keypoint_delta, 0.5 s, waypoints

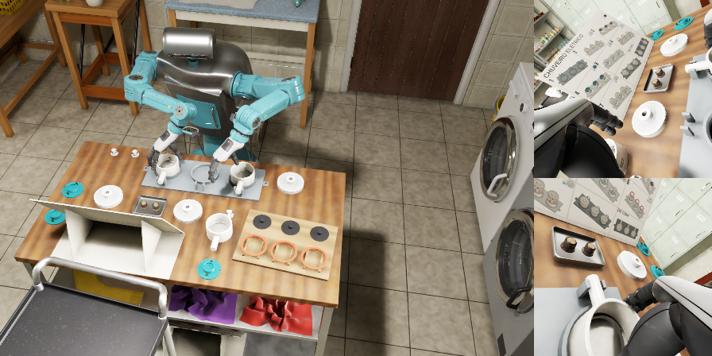R -362 1359 1403, 0 100 -1, -87 0 -50, 96, tips 15 -8 124, 21 106 124, 4 102 126. L -126 1265 1265, 0 100 0, 74 0 67, 96, tips 16 12 123, 21 -106 124, 4 -106 125. Base. Camera 1418, 2 72 70, 100 -2 0

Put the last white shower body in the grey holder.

R456458523492501511507501489t501498499i500499500m500502499 L500500500t500500500i500500500m500500500
